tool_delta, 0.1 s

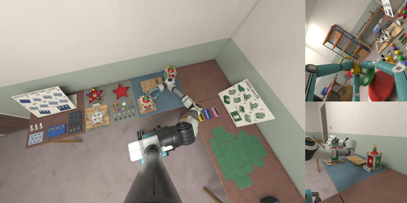R -68 910 399, -84 5 -54, 1 100 9, 18, tips 0 -14 199, 14 8 199, -14 8 199. Base. Camera 1142, 0 93 36, 100 0 0

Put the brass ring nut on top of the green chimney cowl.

R500507501499500499485t500508498i492493497m508494497
